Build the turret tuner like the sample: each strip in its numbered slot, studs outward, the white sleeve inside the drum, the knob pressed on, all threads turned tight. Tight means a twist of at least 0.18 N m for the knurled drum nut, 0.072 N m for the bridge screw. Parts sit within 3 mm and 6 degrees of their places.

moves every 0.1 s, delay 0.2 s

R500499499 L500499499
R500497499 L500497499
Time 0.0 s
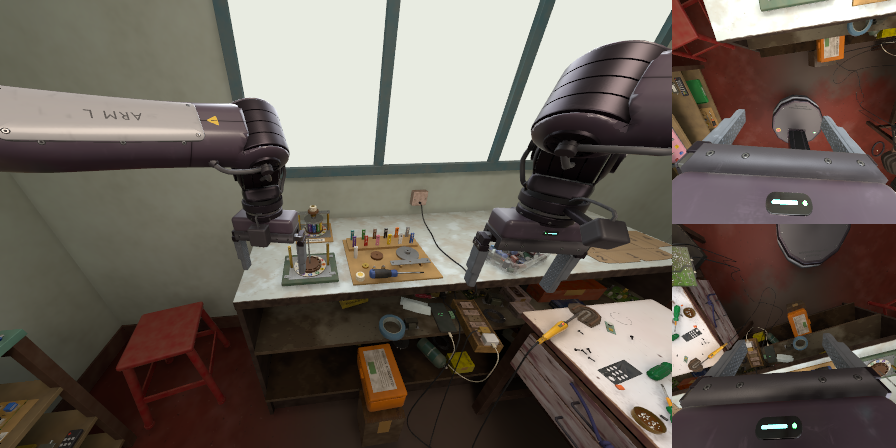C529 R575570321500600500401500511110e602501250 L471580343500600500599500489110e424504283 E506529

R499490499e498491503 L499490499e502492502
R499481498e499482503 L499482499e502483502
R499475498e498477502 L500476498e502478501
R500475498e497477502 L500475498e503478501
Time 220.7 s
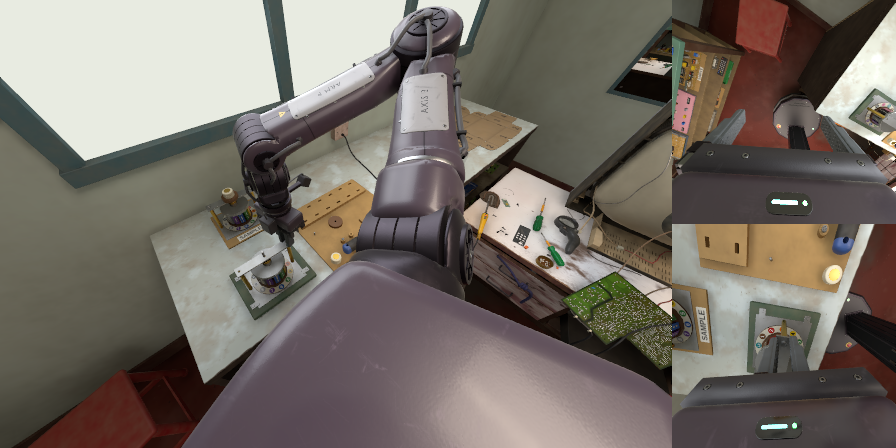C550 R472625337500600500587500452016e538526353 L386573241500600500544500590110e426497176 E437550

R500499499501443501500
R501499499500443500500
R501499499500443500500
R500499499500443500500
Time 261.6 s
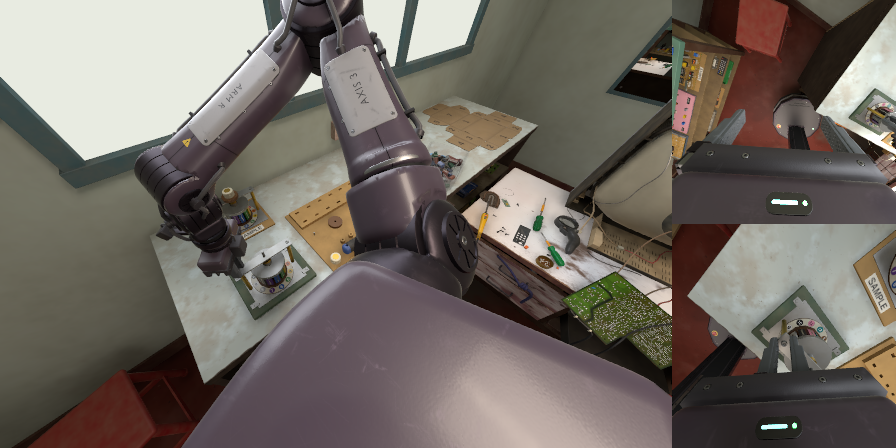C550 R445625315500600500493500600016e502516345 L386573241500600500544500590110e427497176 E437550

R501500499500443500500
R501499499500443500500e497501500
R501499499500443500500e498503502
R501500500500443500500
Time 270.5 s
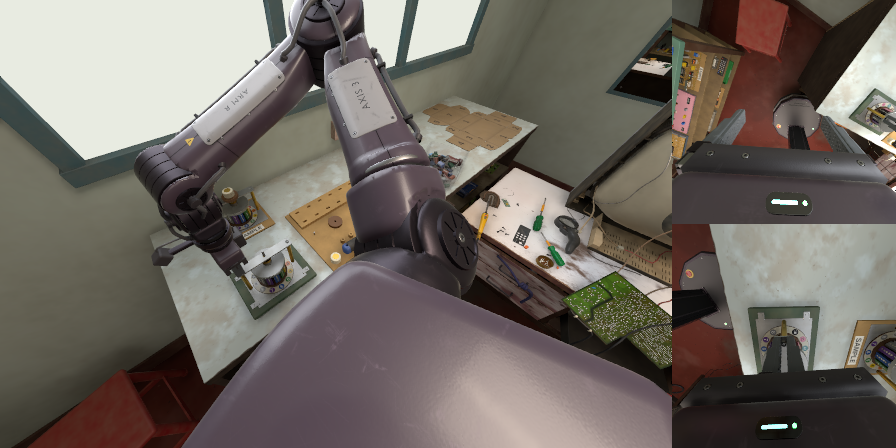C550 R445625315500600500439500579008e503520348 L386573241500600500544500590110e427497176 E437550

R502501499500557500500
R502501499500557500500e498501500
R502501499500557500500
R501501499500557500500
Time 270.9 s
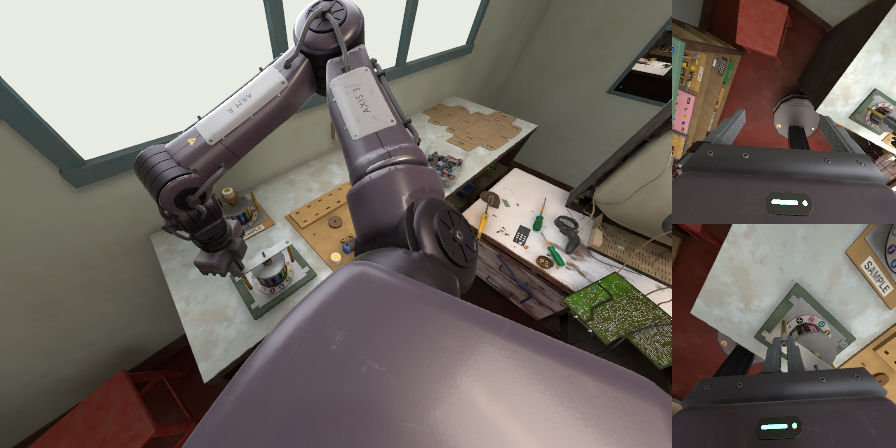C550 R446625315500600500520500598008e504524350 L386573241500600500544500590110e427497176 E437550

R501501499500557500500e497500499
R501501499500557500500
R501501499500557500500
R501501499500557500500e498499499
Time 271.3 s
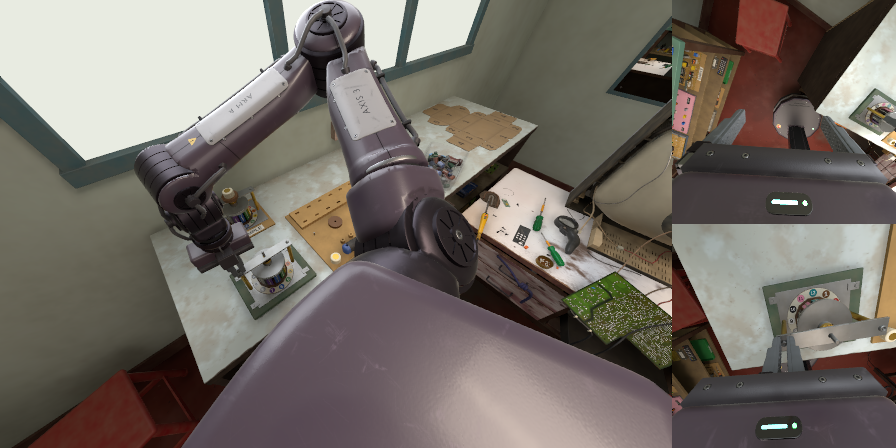C550 R445625315500600500587500548008e503524350 L386573241500600500544500590110e427497176 E437550

R501501499500557500500
R501501499500557500500
R501501499500557500500e497500499
R501501499500557500500
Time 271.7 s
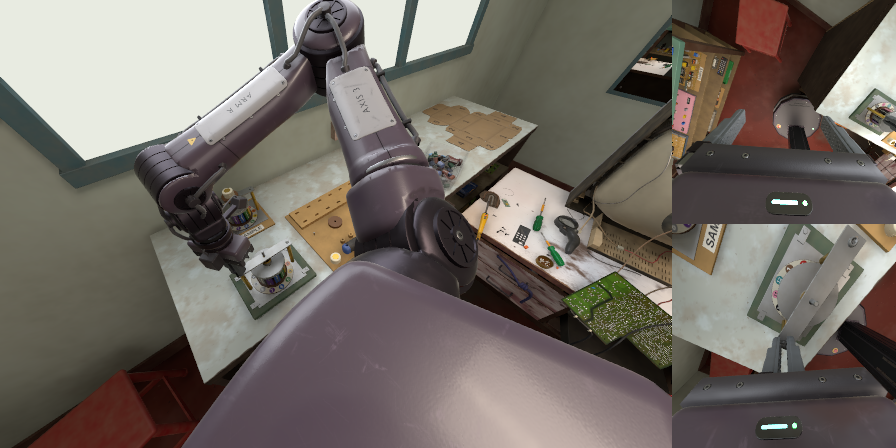C550 R445625316500600500594500465008e503524350 L386573241500600500544500590110e427497176 E437550

R501501499500557500500
R501502499500557500500e497500499
R501502499500557500500
R501502499500554500510
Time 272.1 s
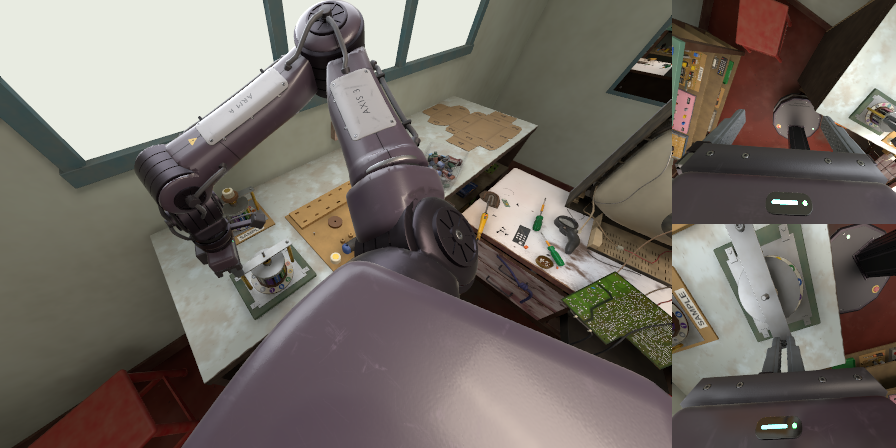C550 R445625316500600500535500406008e503524350 L386573241500600500544500590110e426497176 E437550

R501502499500539500508
R501502499500522500500
R501502499500510500500
hold
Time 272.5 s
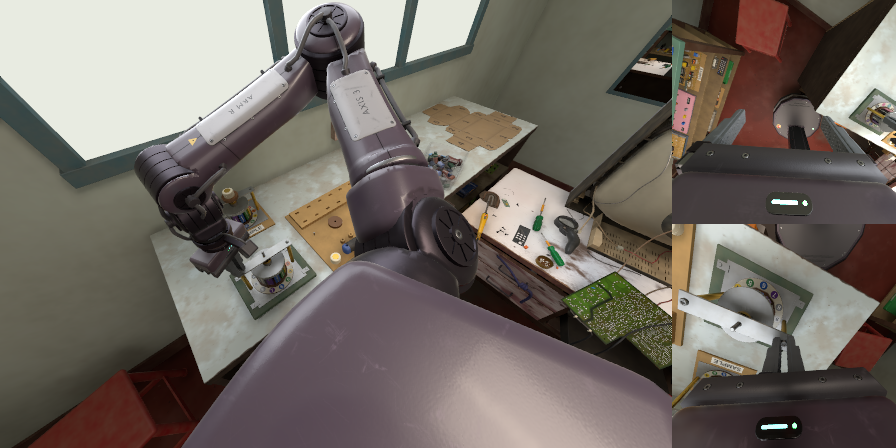C550 R446625316500600500462500408010e503525351 L386573241500600500544500590110e426497176 E437550

hold
hold
hold
hold
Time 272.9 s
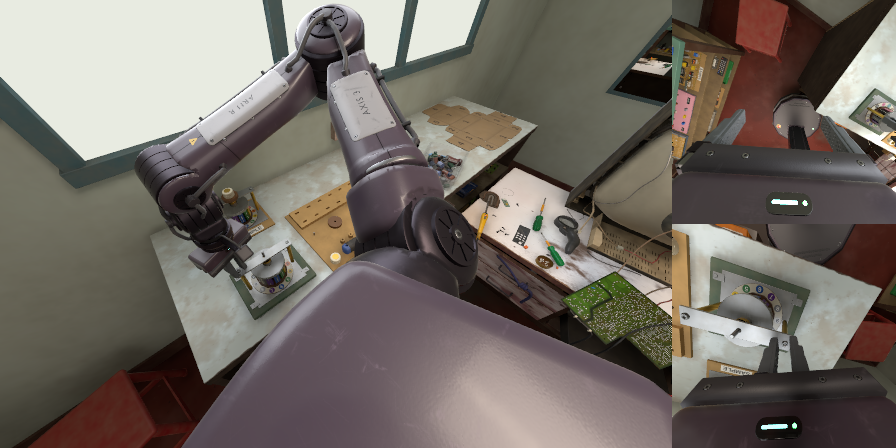C550 R446625316500600500454500411015e503525351 L386573241500600500544500590110e426497176 E437550

R500502499500475500500
R500502499500451500500
R501502498500443500500
R501502498500442500500
R501502499500442500500e496493495
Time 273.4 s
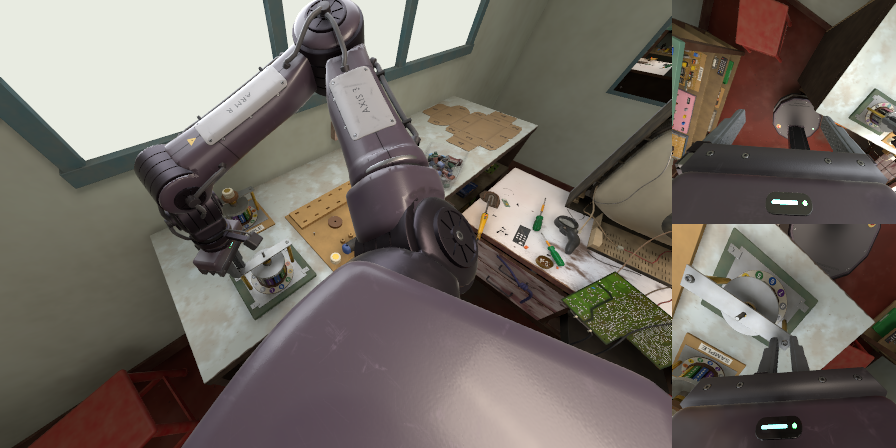C550 R445625316500600500487500401016e503523350 L386573241500600500544500590110e426497176 E437550

R501502500500442500500
R501502500500442500500
R501502499500442500500
R501502499500442500500e496493495
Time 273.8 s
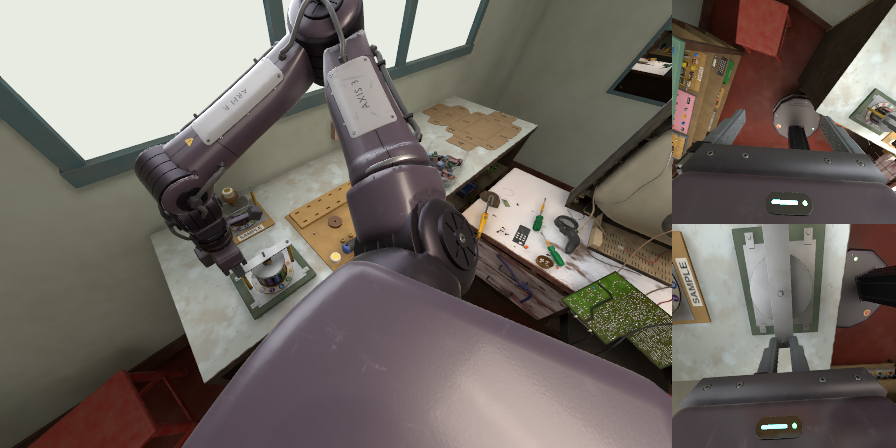C550 R445625316500600500566500425016e502519348 L386573241500600500544500590110e426497176 E437550

R501502499500442500500e498500499
R501502499500443500500e498503501
R502502499500443500500
R502502499500443500500e498502501
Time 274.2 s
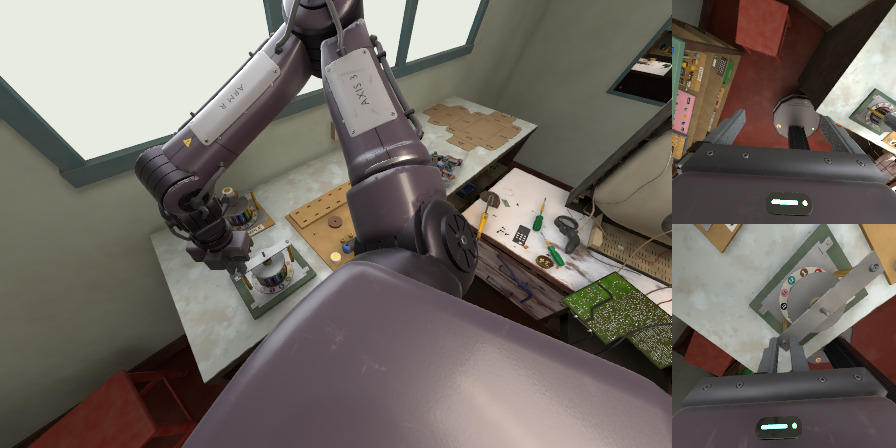C550 R445625316500600500600500502016e502516346 L386573241500600500544500590110e427497176 E437550

R501502499500442500500
R501502500500443500500e498502501
R502502500500443500500e499505503
R502502500500443500500
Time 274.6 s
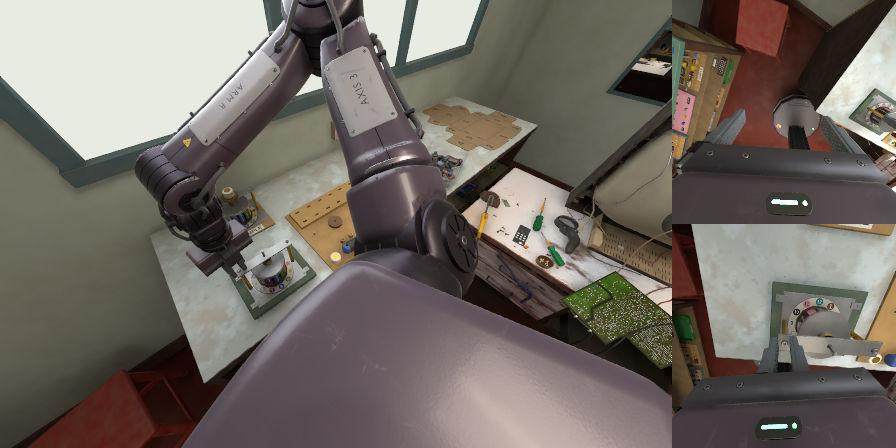C550 R445625315500600500563500577016e502515345 L386573241500600500544500590110e427497176 E437550

R501502500500443500500e498503501
R501502499500443500500
R501502500500443500500e498500500
R500502500500443500500e498504502
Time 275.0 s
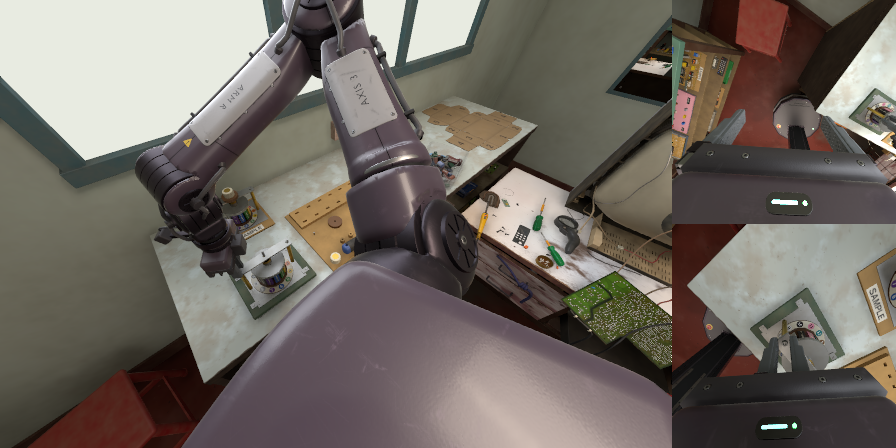C550 R445625316500600500472500596016e502516346 L386573241500600500544500590110e426497176 E437550

R501502500500443500500
R501502499500443500500e497503501
R502502500500443500500e498504502
R501502501500443500500
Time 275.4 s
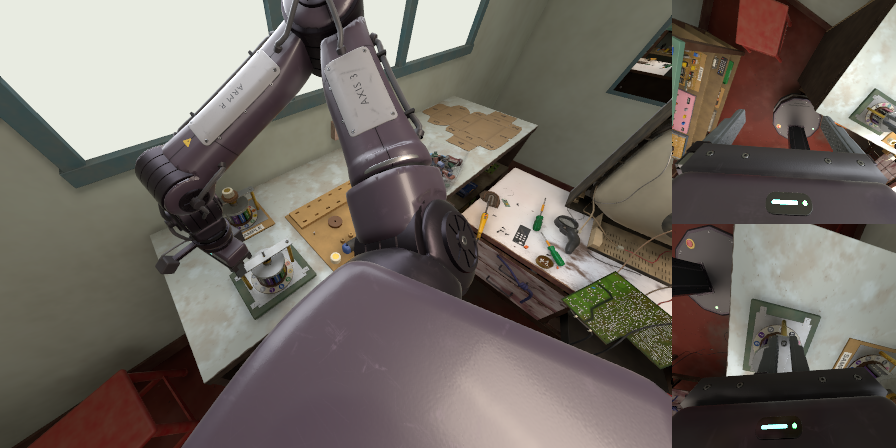C550 R445625315500600500414500551016e502515345 L386573241500600500544500590110e427497176 E437550

R501503500500446500484e494494494
R501503500500461500500
R501503500500478500500
R501503500500490500500
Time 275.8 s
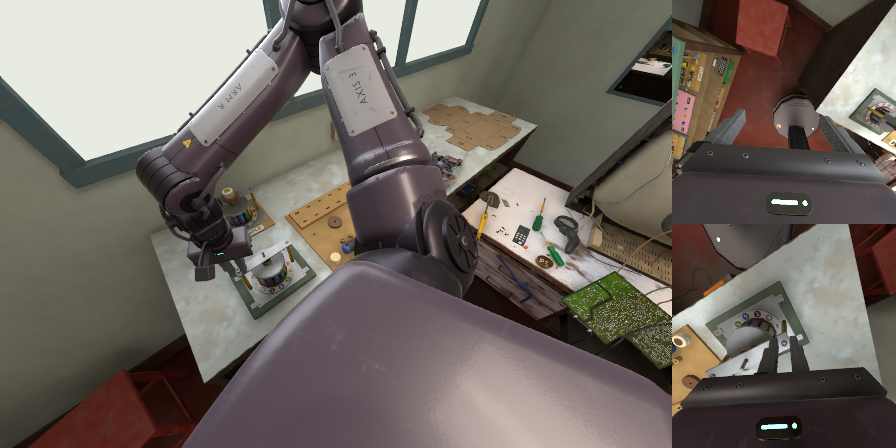C550 R445625316500600500407500463016e501514345 L386573241500600500544500590110e426497176 E437550

hold
hold
hold
hold
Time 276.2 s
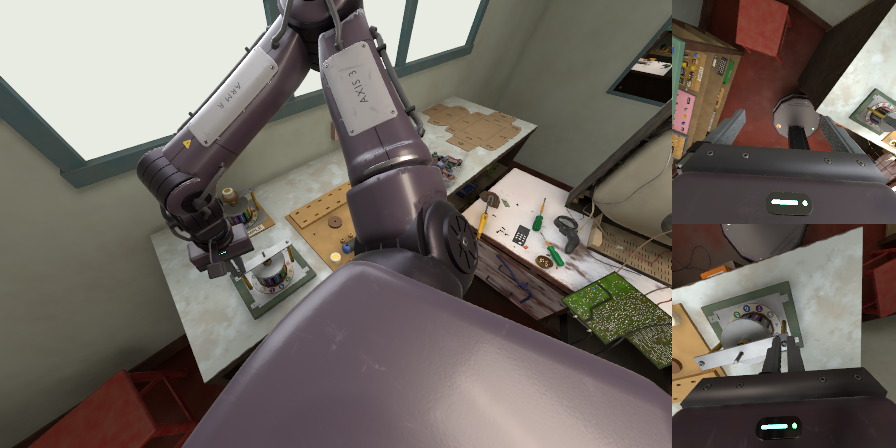C550 R445625316500600500413500450008e501513344 L386573241500600500544500590110e426497176 E437550

hold
R501503500500525500500
R501503500500550500500e498513506
R501503500500559500500
R501503500500560500500
R501504500500560500500e498514507
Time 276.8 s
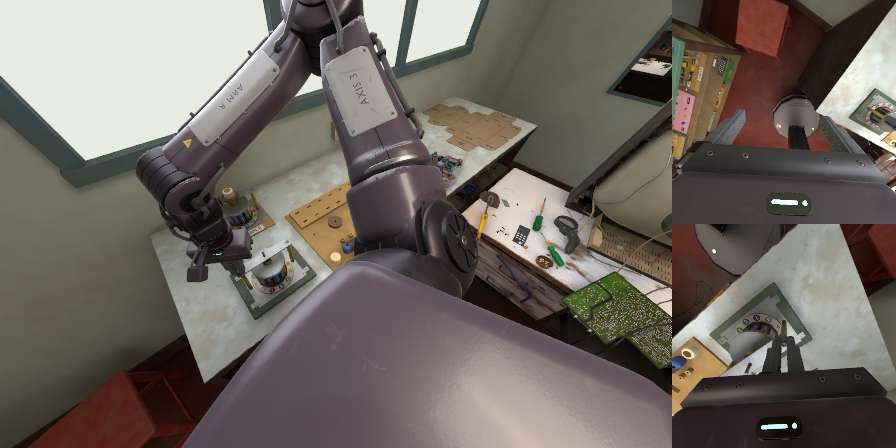C550 R445625316500600500401500484008e502515345 L386573241500600500544500590110e426497176 E437550

R501504500500560500500e499515508
R502504500500560500500e499513506
R502504500500559500500e500512506
R502504500500560500500e499512505
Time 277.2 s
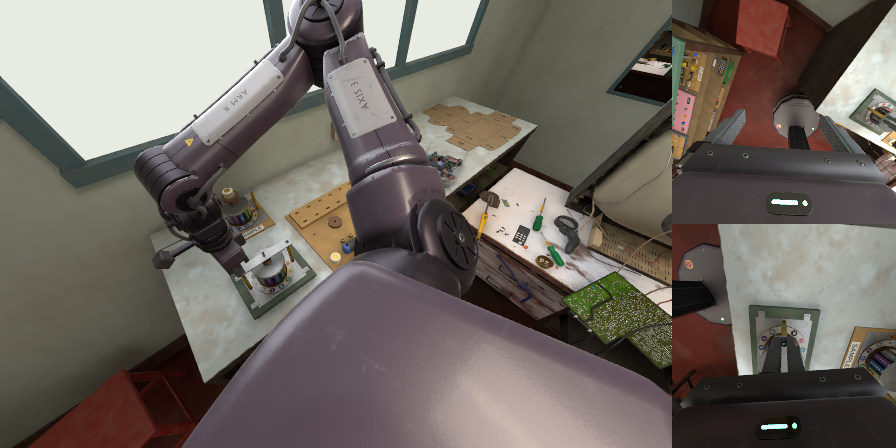C550 R445625316500600500432500574008e502520348 L386573241500600500544500590110e426497176 E437550

R502504499500560500500e499511505
R502504499500560500500e498506502
R502504499500560500500e497500499
R502504499500560500500e498503501
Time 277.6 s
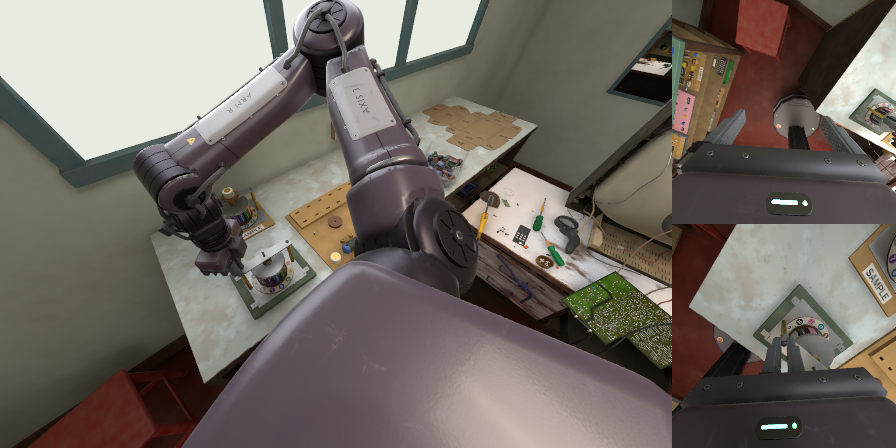C550 R445625316500600500514500599008e503524350 L386573241500600500544500590110e427497176 E437550

R502504499500560500500e498505502
R502504499500560500500e497500499
R502504499500560500500e497502500
R502504498500560500500e497503500
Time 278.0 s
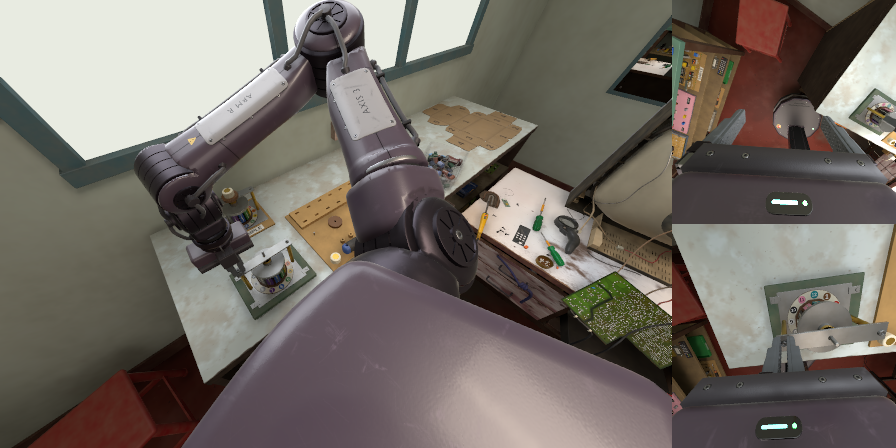C550 R445625316500600500585500552008e503524350 L386573241500600500544500590110e426497176 E437550

R501504498500560500500e496500499
R501504498500560500500
R501504498500559500500
R501504498500560500500e497501499
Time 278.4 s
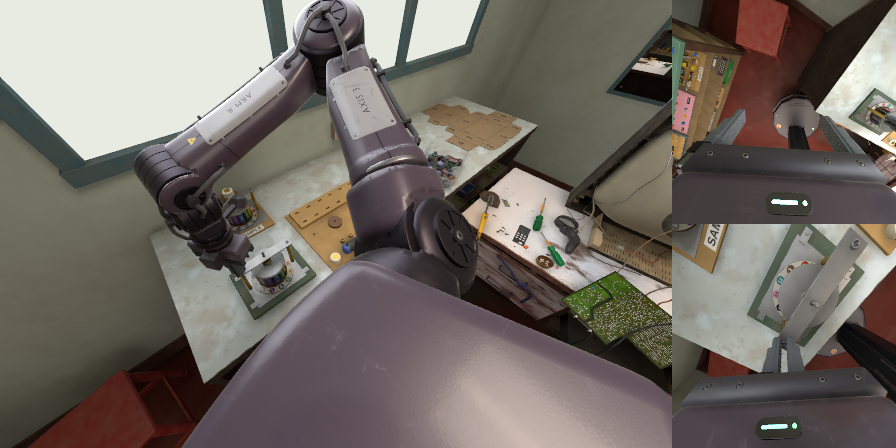C550 R445625316500600500595500467008e503523350 L386573241500600500544500590110e426497176 E437550

R501504499500560500500
R501504499500560500500
R501504499500556500500e496500499
R500504499500535500500e495496497
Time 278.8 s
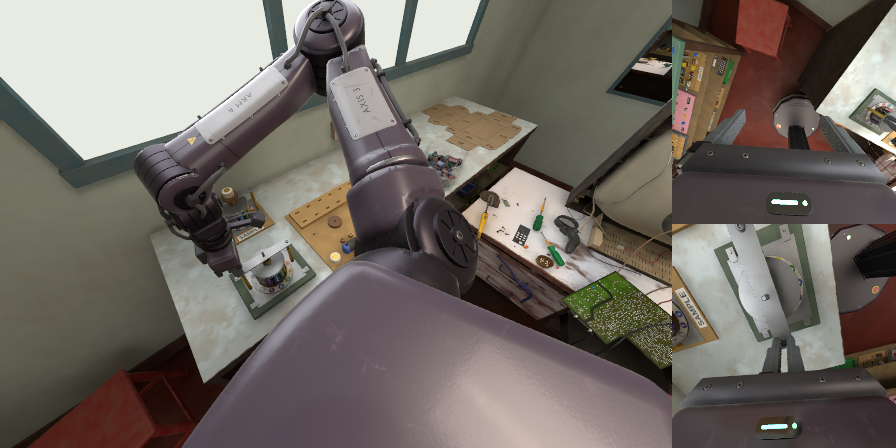C550 R445625316500600500535500406008e503523350 L386573241500600500544500590110e426497176 E437550

R500504499500513500500
hold
hold
R500500500500500500500
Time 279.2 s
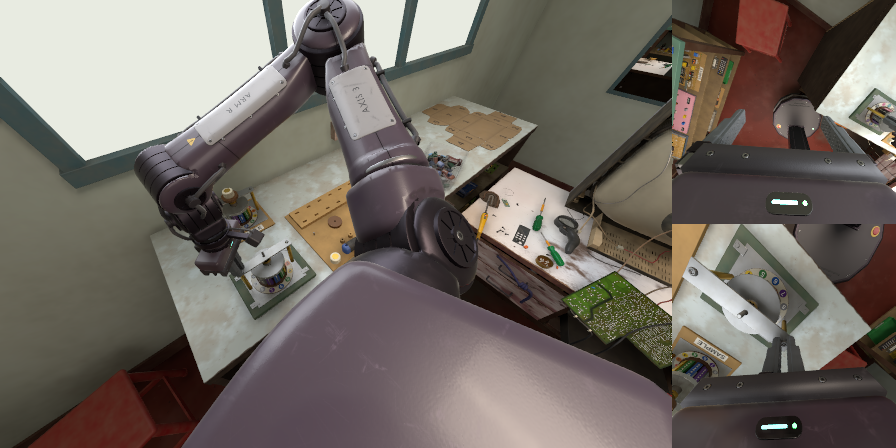C550 R445625316500600500494500400008e503523350 L386573241500600500544500590110e426497176 E437550

hold
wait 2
R501499499500500500500
hold
hold
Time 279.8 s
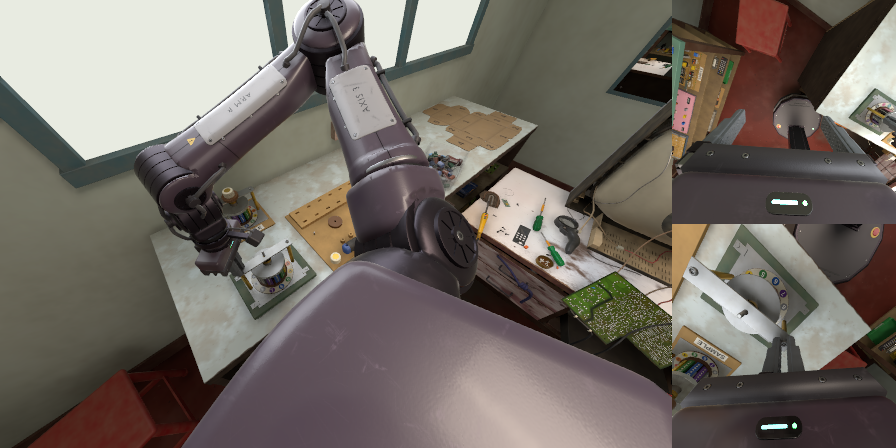C550 R446625316500600500495500400008e503523350 L386573241500600500544500590110e426497176 E437550

hold
R501499499500500500510
R501499500500500500508
hold
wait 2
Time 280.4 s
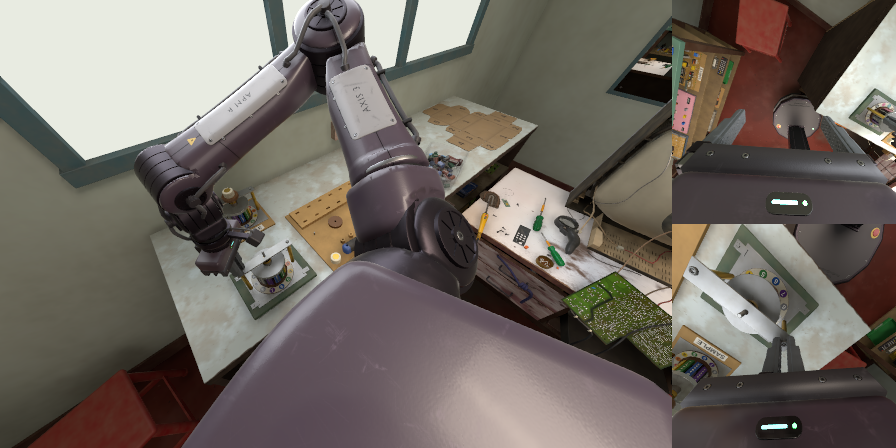C550 R446625315500600500495500400008e503523350 L386573241500600500544500590110e427497176 E437550

R501500499
hold
R500501499500488500500
R500503499500467500500
R500503498500452500500
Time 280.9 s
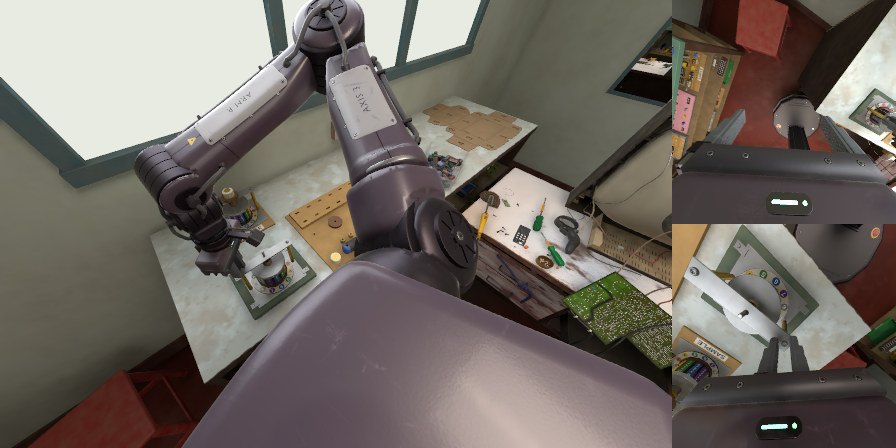C550 R446625316500600500495500400016e503523349 L386573241500600500544500590110e427497176 E437550

R501504498500447500500e496495496
R502504500500446500500e497496497
R503504501500446500500e496494495
R501503500500446500500e495493494
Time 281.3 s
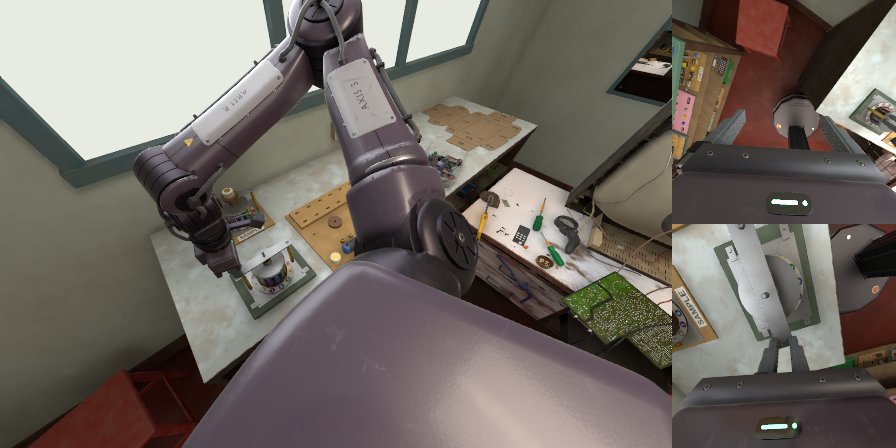C550 R445625315500600500554500416016e503520348 L386573241500600500544500590110e427497176 E437550

R501504500500446500500
R500503500500447500500e496498497
R500503500500447500500e497503501
R501503500500446500500
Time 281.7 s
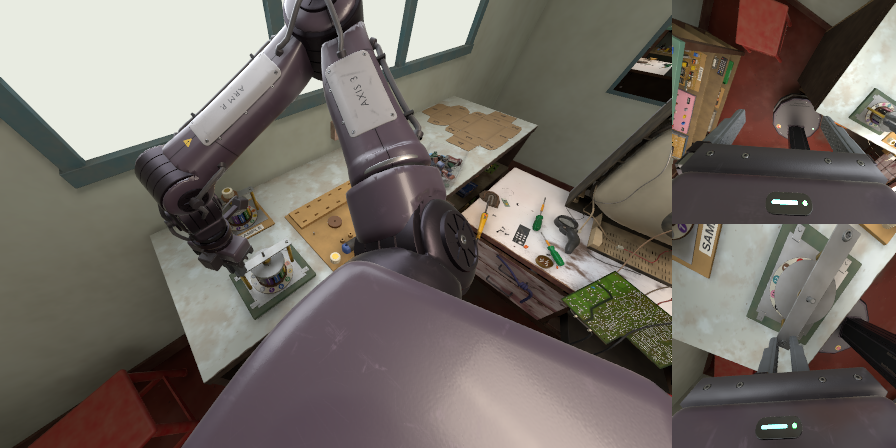C550 R445625316500600500598500481015e502516346 L386573241500600500544500590110e426497176 E437550

R502504499500446500500e498503501
R502503498500446500500e498505502
R502503499500446500484
R502503500500457500500e497499498
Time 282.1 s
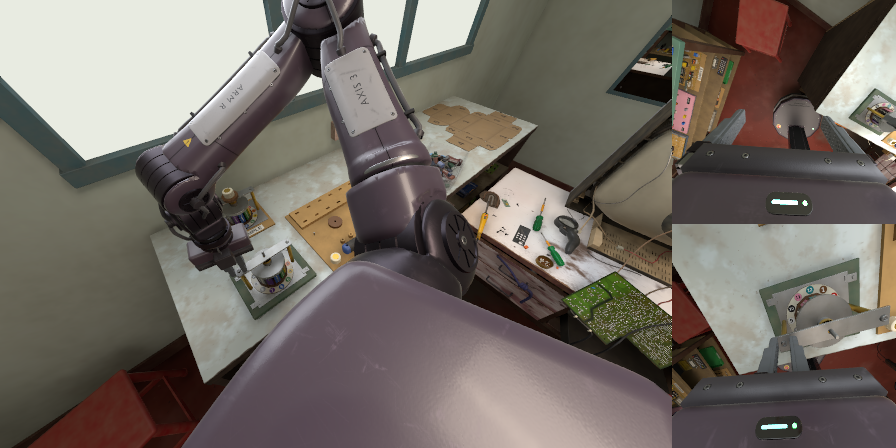C550 R445625316500600500582500557016e502516346 L386573241500600500544500590110e426497176 E437550

R501503500500473500500e498506503
R501503500500486500500
hold
hold
